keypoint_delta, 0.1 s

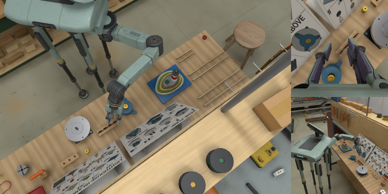R -162 1252 282, -14 90 -41, -97 -5 23, 40. Base. Camera 1412, 1 95 32, 100 -1 0

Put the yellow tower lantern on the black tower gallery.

R462520467489494488491495497 B500500500
